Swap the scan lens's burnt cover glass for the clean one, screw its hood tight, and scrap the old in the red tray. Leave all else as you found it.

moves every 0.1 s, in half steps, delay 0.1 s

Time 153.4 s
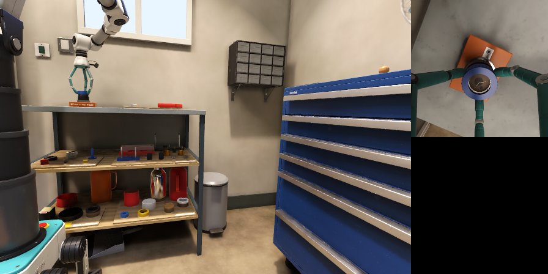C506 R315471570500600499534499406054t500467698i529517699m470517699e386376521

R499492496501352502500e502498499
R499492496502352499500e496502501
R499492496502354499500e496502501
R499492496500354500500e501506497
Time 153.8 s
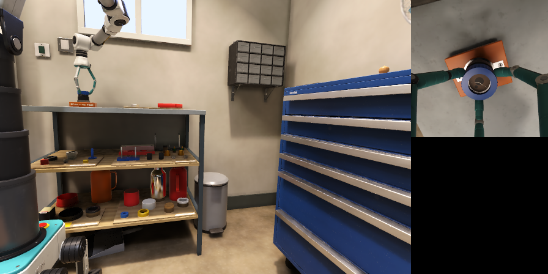C506 R315471570500600500593500463054t500467698i529517699m470517699e387376521

R499492496500354500500
R499492496500354500500
R499492496500354500500
R499492496500354500500
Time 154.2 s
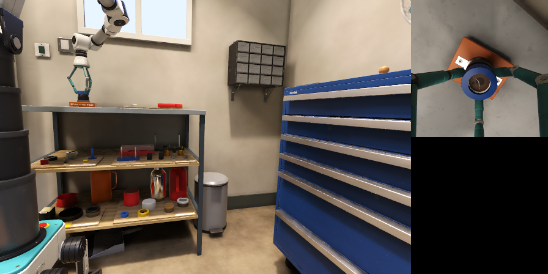C506 R315471570500600500590500543054t500467698i529517699m470517699e387377521

R499492498500354500500
R500492496500356500500
R499492498500376500500
R499492498500404500500
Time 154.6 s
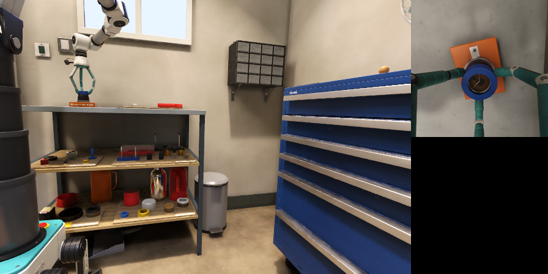C506 R315471570500600500530500596054t500467698i529517699m470516699e387378521

R499500496500442500500
R499502496
R499500496500490500500
hold
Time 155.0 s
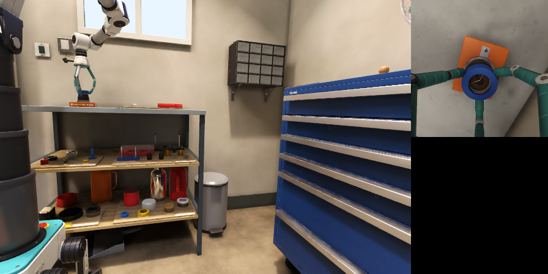C506 R315470570500600500487500599054t500467698i529517699m471517699e387378521

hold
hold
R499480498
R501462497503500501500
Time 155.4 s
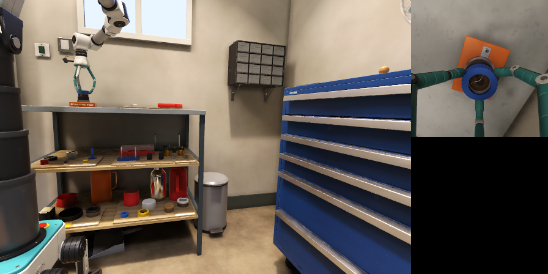C506 R315470570500600500486500599054t500467698i529517699m471517699e387378521

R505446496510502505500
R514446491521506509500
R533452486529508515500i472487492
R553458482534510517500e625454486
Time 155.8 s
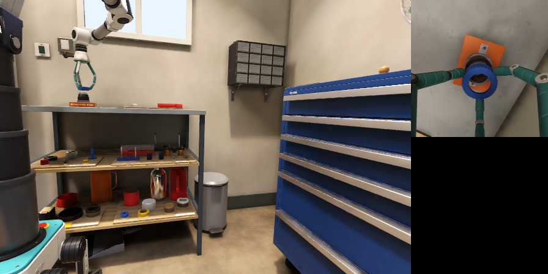C506 R316463570497600507488493599054t500467698i530515699m471518699e392374521

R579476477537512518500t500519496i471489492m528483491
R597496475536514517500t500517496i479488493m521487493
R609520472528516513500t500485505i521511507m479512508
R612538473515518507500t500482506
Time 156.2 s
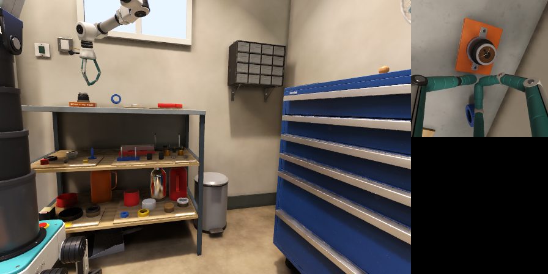C506 R329459568489595528496471596001t500489693i505502692m495501692e414367517

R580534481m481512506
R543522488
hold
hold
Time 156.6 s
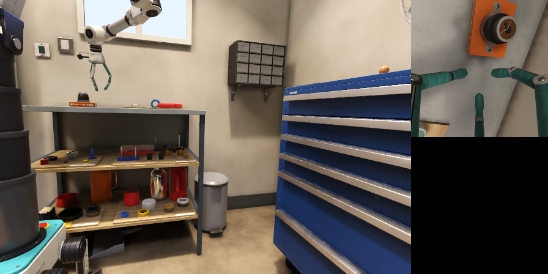C506 R341464566488594533503467594047t500470700i526515699m474515699e428368512

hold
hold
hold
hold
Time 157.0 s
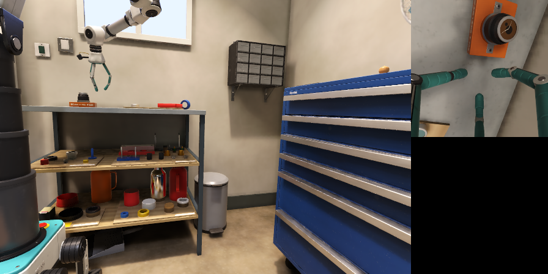C506 R341464566489594533503467594047t500470700i526515699m474515699e428369512

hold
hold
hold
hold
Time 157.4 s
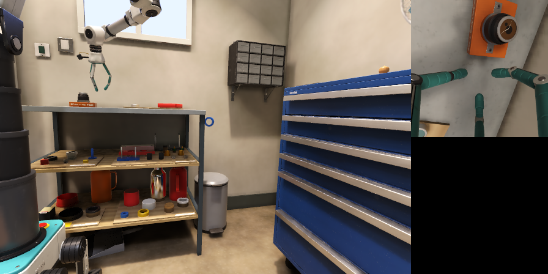C506 R341464566489594533503467594047t500470700i526515699m474515699e428369512

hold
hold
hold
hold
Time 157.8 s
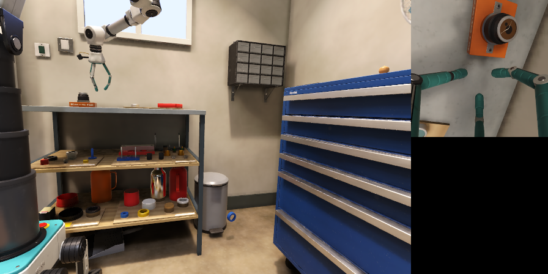C506 R341464566489594533503467594047t500470700i526515699m474515699e428369512

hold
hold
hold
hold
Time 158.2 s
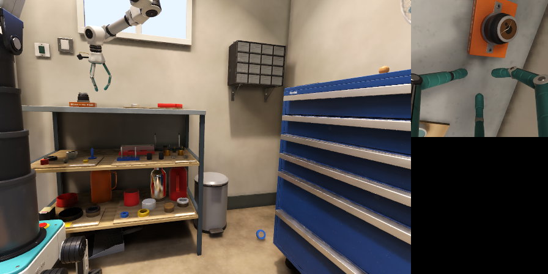C506 R341464566489594533503467594047t500470700i526515699m474515699e428369512

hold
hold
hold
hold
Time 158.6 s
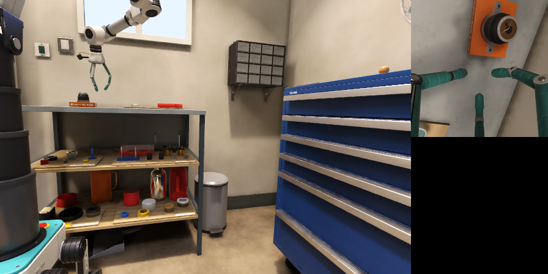C506 R341464566489594533503467594047t500470700i526515699m474515699e428369512

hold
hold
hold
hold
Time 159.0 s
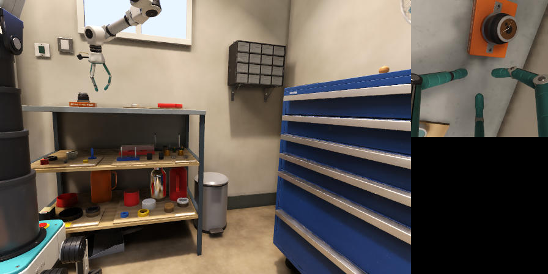C506 R341464566489594533503467594047t500470700i526515699m474515699e428369512

hold
hold
R528490494501510504500t500496500i503502500m497502500
R559482491501520508500t500491500i508504500m492505500
